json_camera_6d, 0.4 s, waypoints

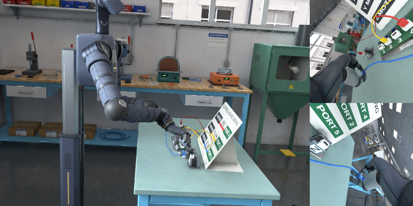R 137 233 1401, 5 93 -37, 97 -13 -21, 5, tips 15 32 124, 16 59 126, 7 45 63, -10 43 56, -22 42 51. L 54 130 1945, -6 68 73, -92 24 -31, 3, tips 15 -35 124, 15 -61 126, 6 -45 63, -10 -42 56, -22 -42 51. Base. Camera 679, 6 -97 -24
{"right": {"position": [0.137, 0.233, 1.401], "rotation": [0.246, 0.345, 0.906, 0.968, -0.132, -0.213], "gripper": 0.005, "thumb": [0.015, 0.032, 0.124], "index": [0.016, 0.059, 0.126], "middle": [0.007, 0.045, 0.063], "ring": [-0.010, 0.043, 0.056], "little": [-0.022, 0.042, 0.051]}, "left": {"position": [0.054, 0.130, 1.945], "rotation": [0.386, 0.694, -0.607, -0.920, 0.243, -0.306], "gripper": 0.003, "thumb": [0.015, -0.035, 0.124], "index": [0.015, -0.061, 0.126], "middle": [0.006, -0.045, 0.063], "ring": [-0.010, -0.042, 0.056], "little": [-0.022, -0.042, 0.051]}, "base": [0.000, 0.000, 0.000]}

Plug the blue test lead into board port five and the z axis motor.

{"right": {"position": [0.173, 0.173, 1.372], "rotation": [0.587, 0.016, 0.810, 0.799, -0.172, -0.576], "gripper": 0.000, "thumb": [0.016, 0.040, 0.122], "index": [0.017, 0.051, 0.123], "middle": [0.007, 0.045, 0.063], "ring": [-0.011, 0.043, 0.056], "little": [-0.022, 0.042, 0.051]}, "left": {"position": [0.077, 0.094, 1.881], "rotation": [0.665, 0.317, -0.676, -0.739, 0.407, -0.537], "gripper": 0.001, "thumb": [0.016, -0.042, 0.122], "index": [0.017, -0.054, 0.123], "middle": [0.006, -0.045, 0.063], "ring": [-0.010, -0.042, 0.056], "little": [-0.021, -0.041, 0.051]}, "base": [0.000, 0.000, 0.000]}
